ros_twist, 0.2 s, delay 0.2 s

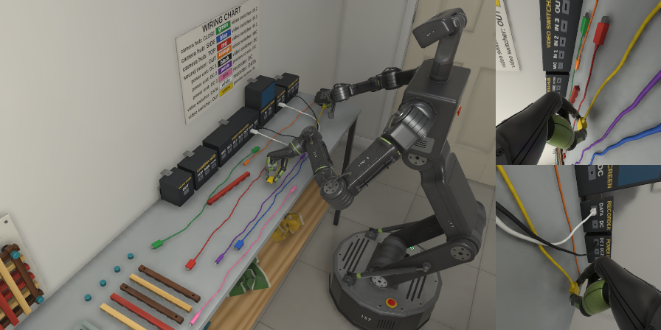R 510 -275 873, 3 -69 -73, 100 5 -1, 5, tips 15 32 124, 15 62 126, 7 44 66, -9 40 59, -21 39 53. L 471 344 873, -4 68 -74, -100 -6 0, 6, tips 14 -33 124, 15 -62 125, 7 -44 66, -9 -40 59, -21 -40 53. Base. Camera -97 1438 1911, 41 -67 -62, -86 -52 -1

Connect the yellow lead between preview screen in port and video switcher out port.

right_twist: {linear: {x: -0.026, y: 0.032, z: 0.222}, angular: {x: 0.00, y: 0.00, z: 0.12}}
right_gripper: {position: 0.000}
right_thumb: {thumb_x: 0.000, thumb_y: 0.000, thumb_z: 0.000}
right_index: {index_x: 0.000, index_y: 0.000, index_z: 0.000}
right_middle: {middle_x: 0.000, middle_y: 0.005, middle_z: -0.002}
right_ring: {ring_x: -0.002, ring_y: 0.004, ring_z: -0.005}
right_little: {little_x: 0.000, little_y: 0.000, little_z: 0.000}
left_twist: {linear: {x: -0.005, y: -0.032, z: 0.221}, angular: {x: 0.00, y: -0.01, z: -0.14}}
left_gripper: {position: 0.000}
left_thumb: {thumb_x: 0.000, thumb_y: 0.000, thumb_z: 0.000}
left_index: {index_x: 0.000, index_y: 0.000, index_z: 0.000}
left_middle: {middle_x: 0.000, middle_y: 0.000, middle_z: 0.000}
left_ring: {ring_x: -0.002, ring_y: -0.004, ring_z: -0.005}
left_little: {little_x: 0.000, little_y: 0.000, little_z: 0.000}
cmd_vel: {linear: {x: 0.000, y: 0.000}, angular: {z: 0.00}}
